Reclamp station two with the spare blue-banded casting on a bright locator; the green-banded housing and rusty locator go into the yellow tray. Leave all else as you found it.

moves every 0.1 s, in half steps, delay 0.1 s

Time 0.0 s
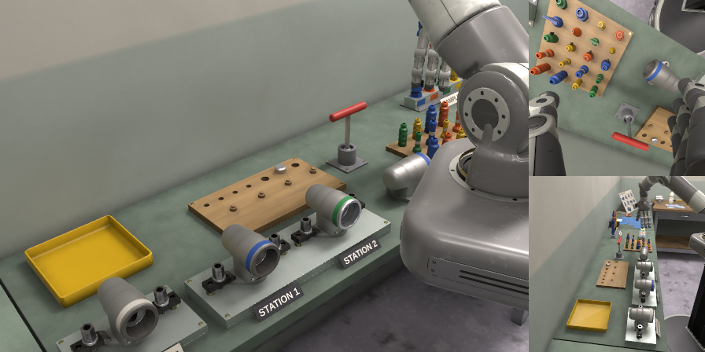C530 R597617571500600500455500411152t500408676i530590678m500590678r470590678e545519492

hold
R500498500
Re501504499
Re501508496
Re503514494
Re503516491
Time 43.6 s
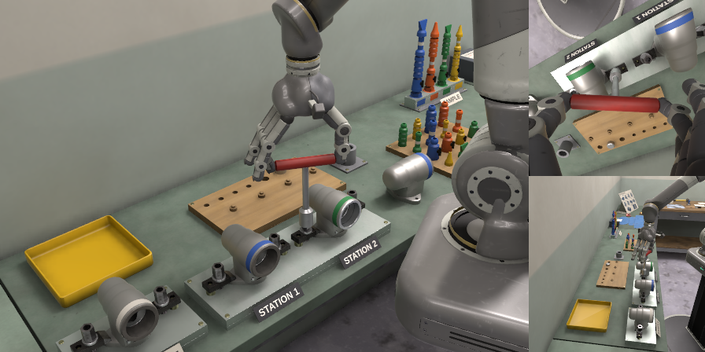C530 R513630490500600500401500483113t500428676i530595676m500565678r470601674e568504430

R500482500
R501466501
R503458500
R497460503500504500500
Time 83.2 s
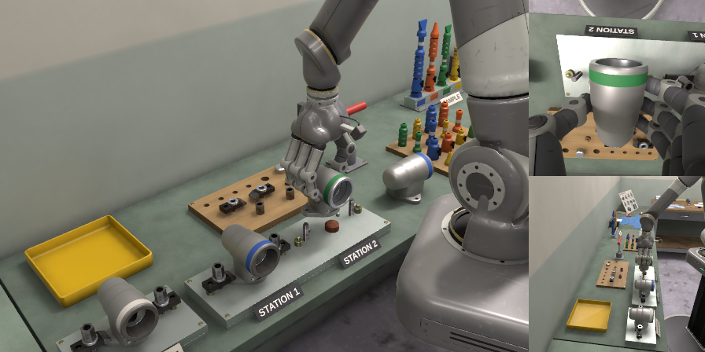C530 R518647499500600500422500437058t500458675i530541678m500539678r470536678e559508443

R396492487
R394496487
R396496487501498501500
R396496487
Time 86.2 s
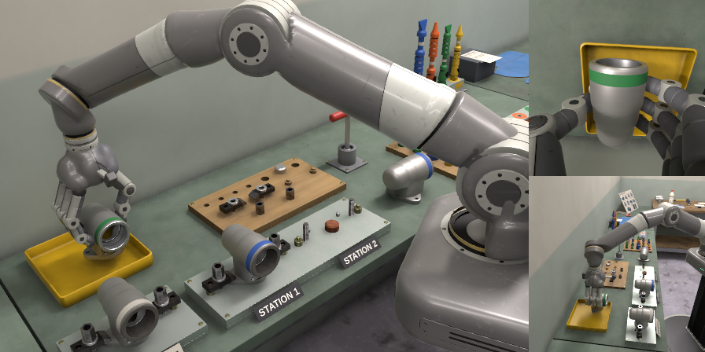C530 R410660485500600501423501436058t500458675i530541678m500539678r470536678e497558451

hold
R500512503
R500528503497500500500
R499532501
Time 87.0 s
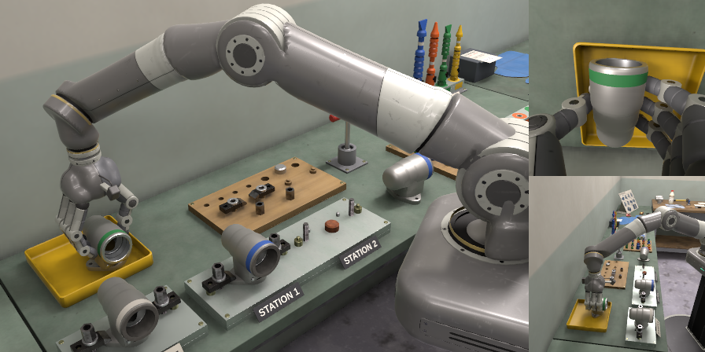C530 R410668486500600499423500436058t500458675i530541678m500539678r470536678e496562453

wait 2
R500506497t500521495i500493499m500486498r500493499
Rt500515499i500499501m500494501r500501502
Rt500493507i500529504m500510504r500536504
Rt500465506i500565492m500532504r500562496
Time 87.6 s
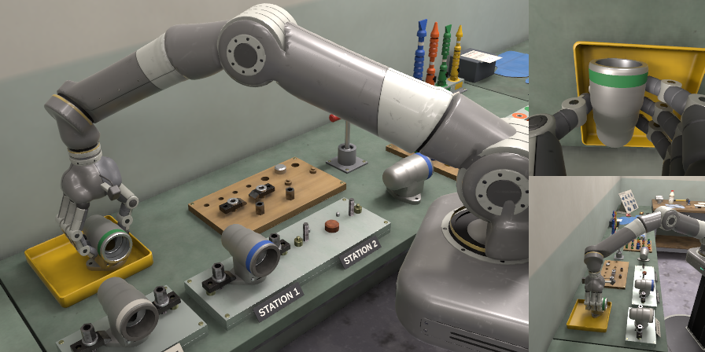C530 R410668486500600499423500436059t500458676i530543679m500540679r470538679e496562453

Rt500451500i500569484m500548499r500572483
Rt500457495i500553477r500551480
Rt500477494m500522495r500525486
Rt500489495i500514489r500515489
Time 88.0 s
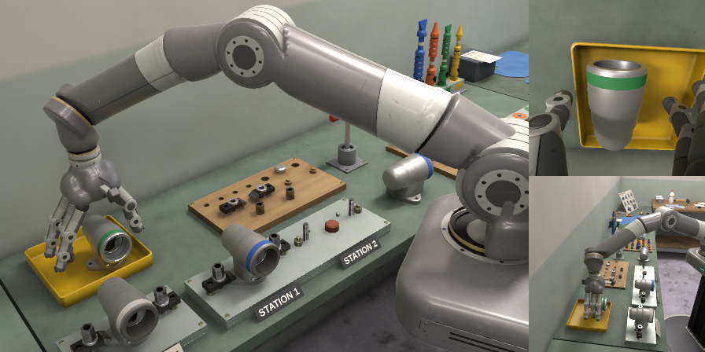C530 R410668485500600499423500436149t500414679i530615664m500586680r470613666e495563453

Rt500494497r500509492
R500496500t500501498m500497499r500507494
R501484501t500510499i500501499m500488500
R501468501t500511500m500488500
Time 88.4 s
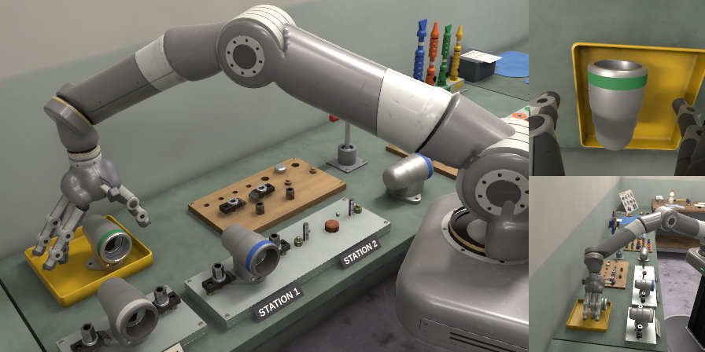C530 R410668486500600499423500436152t500410676i530625657m500587678r470624658e496562453

R504450501500502500500t500511500m500489500
R513440501500506500500t500508500m500489500
R537436502500518500500t500507500m500489500
R564436506500530500500t500506500m500489500
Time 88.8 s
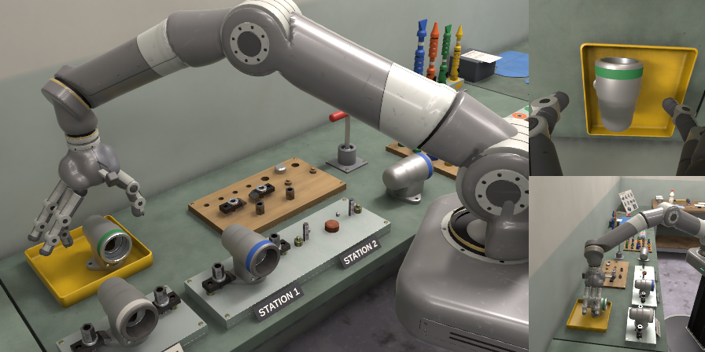C530 R412657486500600500421500439125t500423676i530625657m500572678r470625657e500553451

R587456511500538500500t500506500m500489500
R601482513499540499500t500507500m500489500
R604496513500538497500t500508499m500489500
R604498513500538497500t500509499m500489500
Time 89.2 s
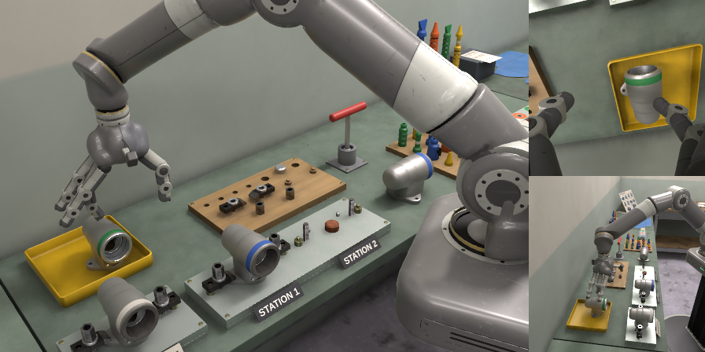C530 R432649488499600500407499463105t500430677i530625657m500558678r470625657e513535449

R605498512499538499500t500509500m500488500
R605500512499538499500t500509500m500488500
R605500512501538499500t500509500m500488500
R605500512501538499500t500509500m500488500e546460481
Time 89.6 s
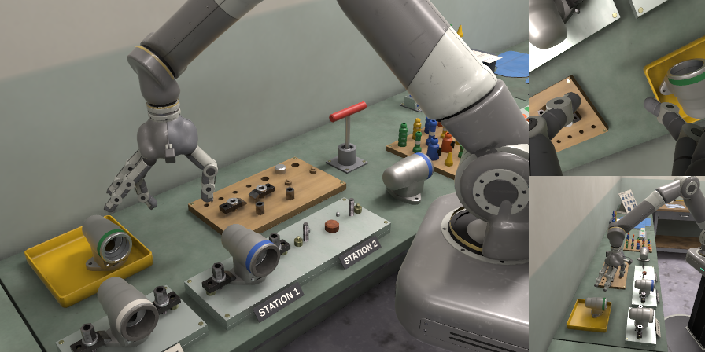C530 R455649491499600500400499492081t500440676i530625657m500545678r470625657e525523446

R605500512499538499500t500509500m500490500e545464482
R604500513499538499500t500510500m500495500
R604500513500538497500t500511500m500496500
R604498510500538497500t500512500
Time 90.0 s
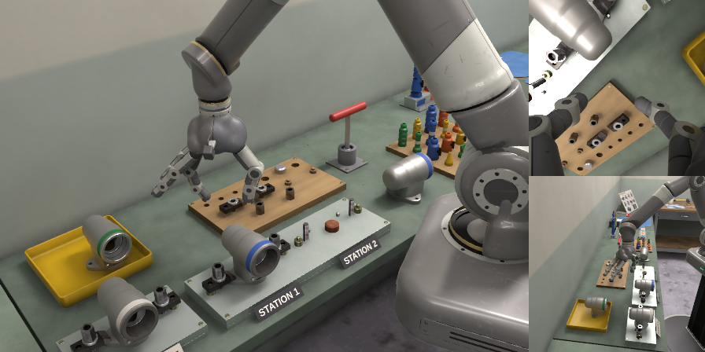C530 R478649494499600500402499522061t500450676i530625657m500535678r470625657e536516443

R605498512499540499500t500512500
R604500513499538499500t500502499m500495499
R604500513500538497500t500509498i500495504m500485496r500495504
R604502510501538499500t500502500i500501500m500499500r500501500
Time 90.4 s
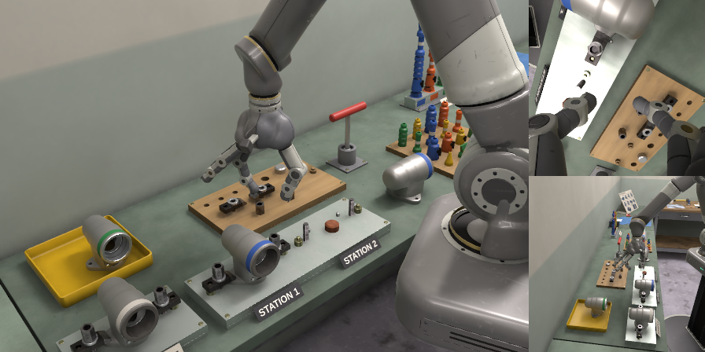C530 R501649496499600500413499549047t500460676i530624657m500531678r470625657e547511441

R604508510500538500500t500508499i500497502m500494498r500497502
R599518512499538499500t500502501i500502498m500509502r500502498
R578542511500532497500
R554562507500522497500i500503498
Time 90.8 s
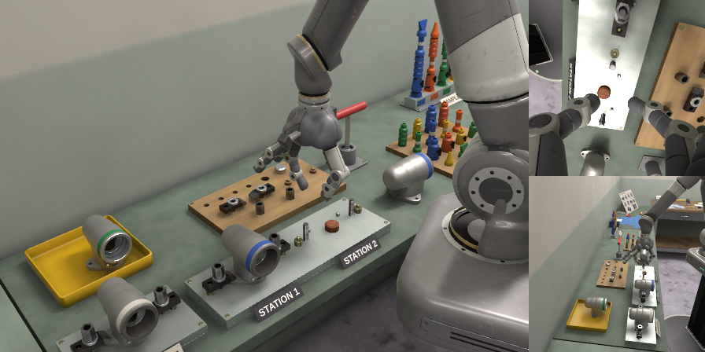C530 R523652499499600500431499572039t500465675i530623658m500528677r470623658e553509442

R528562502500512497500
R510546501m500501500
R503524500
Rr500501500
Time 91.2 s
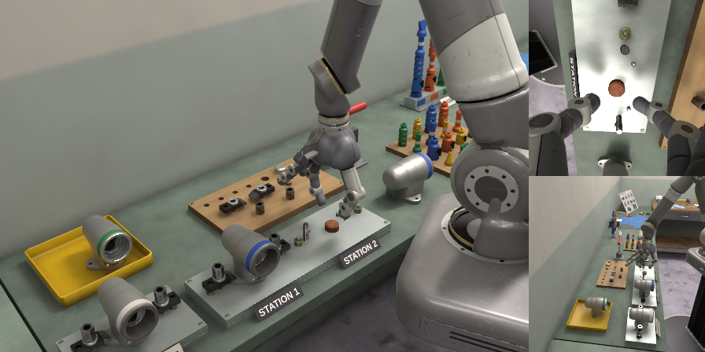C530 R528664499500600500437501578044t500465676i530625656m500533678r470624657e547513448

hold
hold
hold
hold
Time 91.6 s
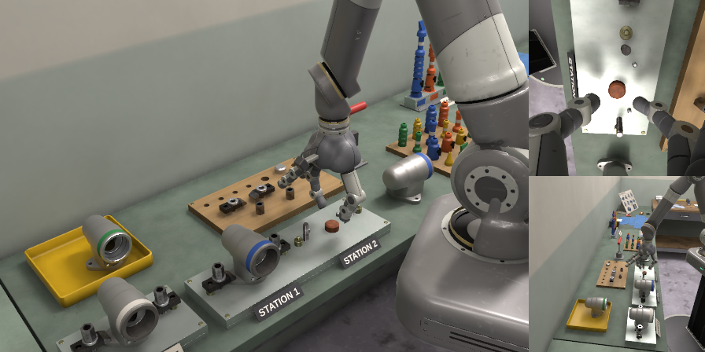C530 R528664499500600500437500577044t500465676i530625657m500533678r470625657e547513448

R499500501
hold
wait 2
R499520499
R499540499
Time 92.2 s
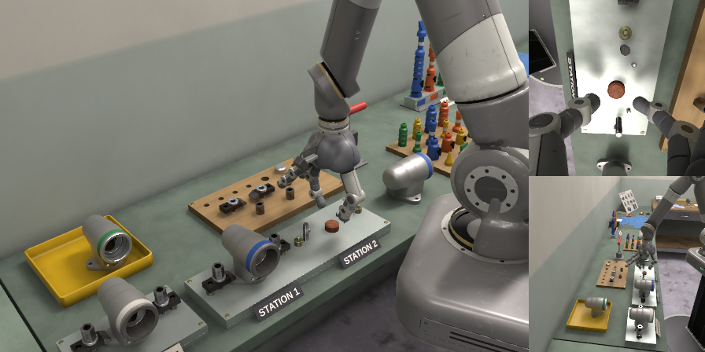C530 R528665499500600500437500577044t500465676i530625657m500533678r470625657e546513449

R500542500
R500532500t500505500m500496500
R500518500m500495500
Rt500506500m500495500
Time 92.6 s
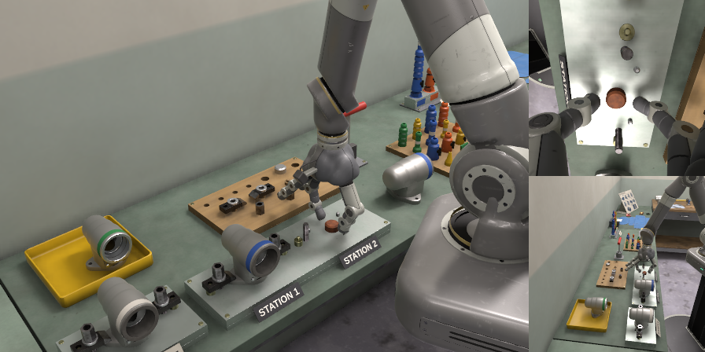C530 R528673499500600500437501578041t500467676i530625657m500531678r470625657e542517455

R500502500t500506500m500495500
R501502499t500505500m500495500
Rt500505500m500495500
R500504500t500501500m500495500
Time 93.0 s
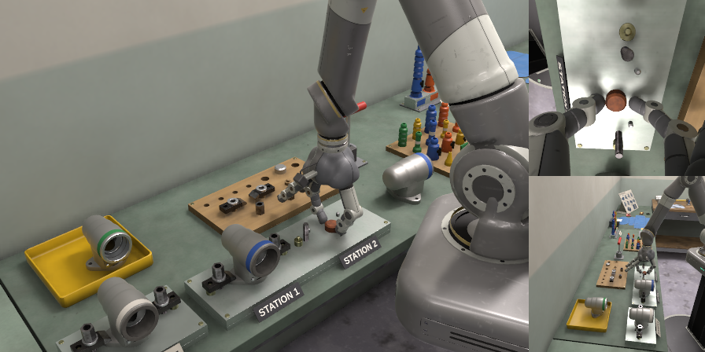C530 R528673499500600500437500577029t500472676i530625657m500525678r470625657e542517455

Rt500501500m500499500
Rt500504498i500498501m500494498r500499501
Rt500508497i500495505m500490496r500495504
Rt500510497i500493506m500487495r500491507
R500498500i500492506m500488496
R499478501i500492506r500492506
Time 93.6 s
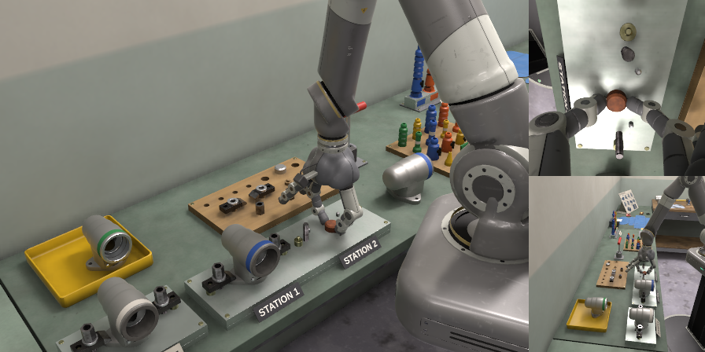C530 R528673499500600500437501577025t500474675i530620661m500523677r470618662e542517455

R500454500i500492506r500492506
R500434500i500492505r500492505
R497424500i500492505r500492505
R480414498i500492505r500492505
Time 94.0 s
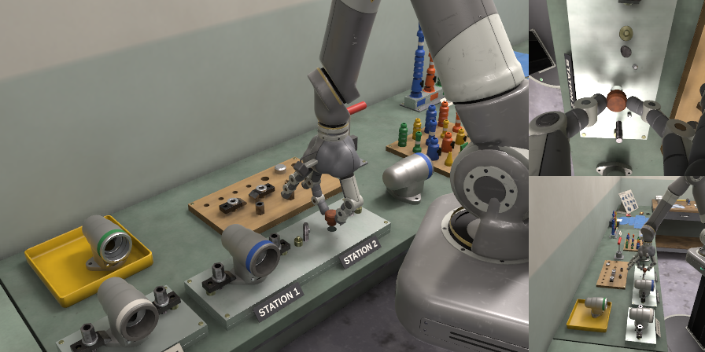C530 R528663499500600500437500577025t500474676i530609669m500523677r470609669e549511446

R460412492500500500500i500492505r500492505
R432434485i500492505r500492505
R410462481
R396486478
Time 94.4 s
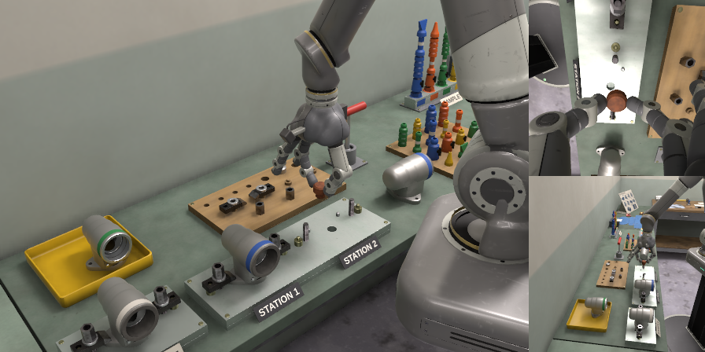C530 R517647497500600501437499577025t500474676i530600674m500523677r470600674e553508437

R392496477
R393500479
R395500477499498501500
R395500477
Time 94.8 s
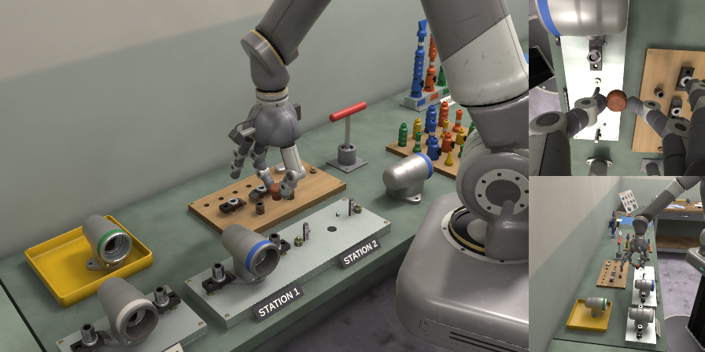C530 R494646492501600500437500577025t500474676i530598675m500523677r470598676e542512437

R395500477
R395500477
R395498477
R395498477
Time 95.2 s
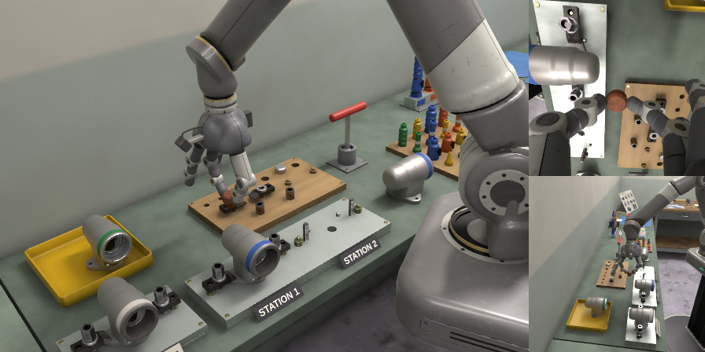C530 R470646487501600500436501577025t500474676i530598675m500523677r470598676e529518437

R395500477
R395500480e440542490
R393500479
R395500477
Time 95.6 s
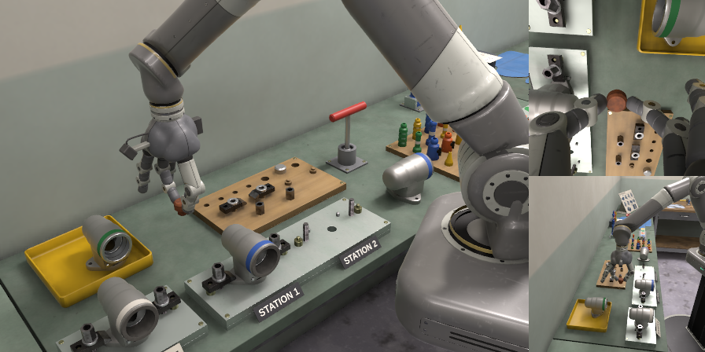C530 R447646482501600500436501577025t500474676i530598675m500523677r470598676e516528435

R396498478
R395498477
R395500477
R399502478
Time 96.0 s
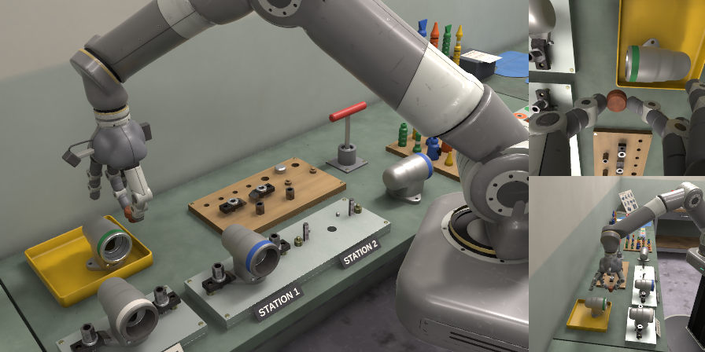C530 R423646477501600500436501577025t500474676i530598675m500523677r470598676e503541435

R403502480
R412518482
R420538485500498503500
R440560490
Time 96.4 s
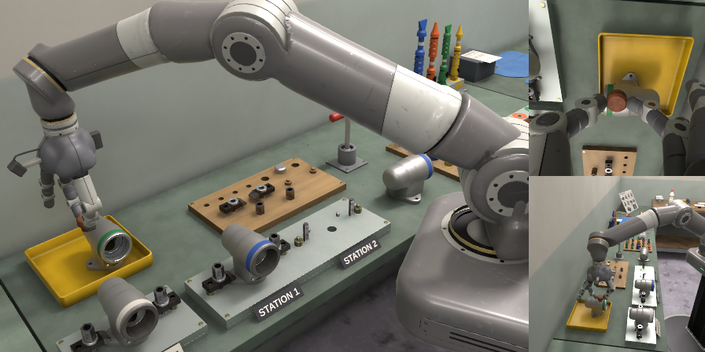C530 R403649472501600500436501577025t500474676i530598675m500523677r470598676e491562438

R466578495
R484578499
R496560502
R500534503
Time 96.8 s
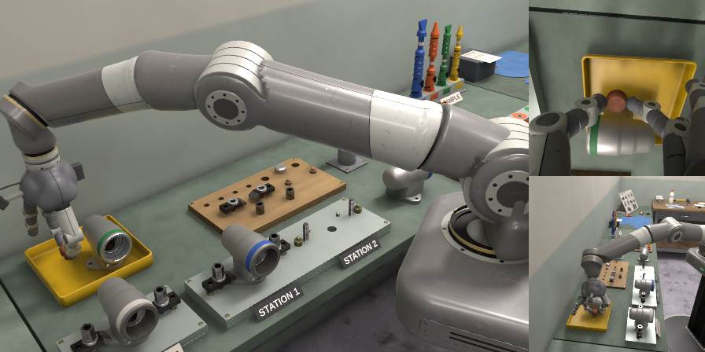C530 R396665471501600500436501576025t500474676i530598675m500523678r470598676e487575439

R501514501
hold
hold
hold
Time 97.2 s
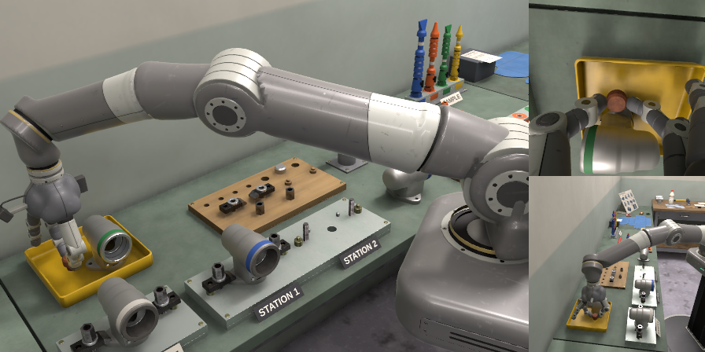C530 R396668471500600500436500576025t500474676i530598675m500523677r470598676e487575439

R501520501
R501540501
R501540501
R499522501499500501500
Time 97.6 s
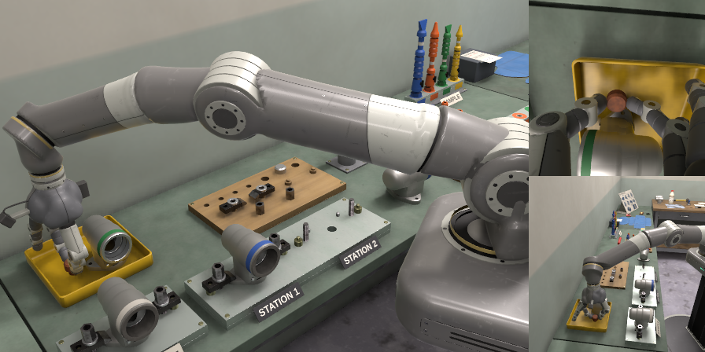C530 R396674471500600500436500577025t500474676i530598675m500523677r470598676e486578440

R500510500
hold
hold
Rt500504499m500494498
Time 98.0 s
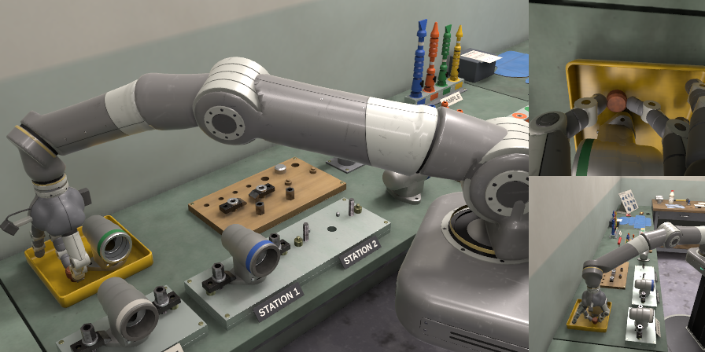C530 R396675471499600499436500576027t500473676i530598675m500524678r470598676e486579440

R500500500t500499500m500499500
Rt500498500m500501500
Rt500497500m500502500
Rt500496500m500504500
Rt500495500i500507496m500506500r500508496
R501498501i500515491r500515491
Rt500497500i500516490r500514491
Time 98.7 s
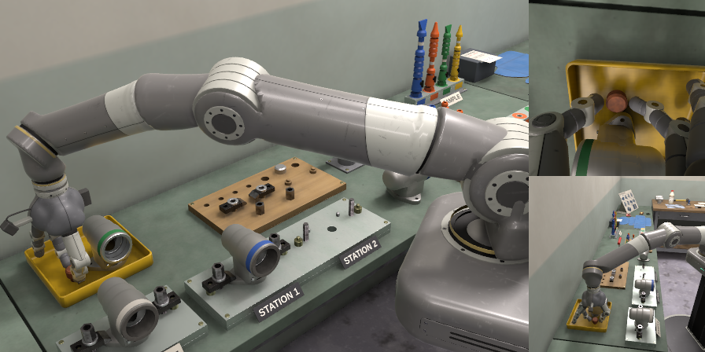C530 R396676471499600499436500576038t500469676i530604672m500529678r470605672e486579440

R500498500t500497500i500514490m500502500r500511492
R500488500i500511491m500502500r500511491
R500472500i500510492r500511491
R500454500i500507494r500509493
